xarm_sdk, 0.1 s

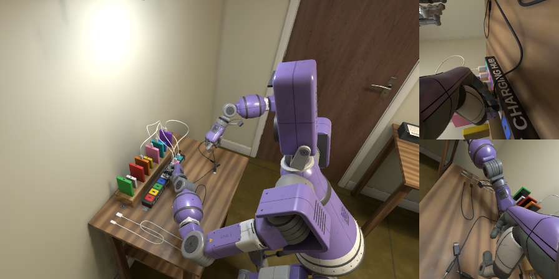R 459 -266 119, 2 3 -100, 34 94 4, 16, tips 17 25 106, 17 69 108, 6 43 74, -10 40 66. L 622 -66 53, 85 -4 -53, 0 100 -8, 2, tips 14 -38 124, 25 -54 125, 6 -56 127, -10 -43 58. Base. Camera 175 666 1049, 24 -71 -66, -92 -38 8
right.set_servo_cartesian([458.8, -265.9, 118.9, 177.9, 0.2, 160.1])
right.set_gripper_position(140)
right.move_thumb(17.3, 25.0, 106.2)
right.move_index(17.0, 68.7, 107.9)
right.move_middle(6.0, 43.0, 74.2)
right.move_ring(-9.8, 40.1, 66.0)
left.set_servo_cartesian([622.4, -66.2, 53.1, -171.7, 57.8, -172.7])
left.set_gripper_position(21)
left.move_thumb(13.6, -37.7, 123.8)
left.move_index(24.7, -54.1, 125.4)
left.move_middle(5.6, -56.0, 126.5)
left.move_ring(-10.0, -42.7, 57.9)
base.move(0.0, 0.0, 0.0)

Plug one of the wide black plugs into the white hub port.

right.set_servo_cartesian([459.0, -265.6, 119.1, 178.0, 0.2, 160.1])
right.set_gripper_position(145)
right.move_thumb(17.5, 24.3, 106.2)
right.move_index(17.4, 69.1, 107.7)
right.move_middle(5.7, 43.1, 73.6)
right.move_ring(-9.8, 40.1, 66.1)
left.set_servo_cartesian([623.0, -63.0, 54.1, -172.7, 57.7, -173.3])
left.set_gripper_position(133)
left.move_thumb(15.5, -30.7, 124.8)
left.move_index(23.7, -63.1, 125.4)
left.move_middle(6.6, -63.0, 125.5)
left.move_ring(-10.0, -41.7, 63.9)
base.move(0.0, 0.1, 0.0)
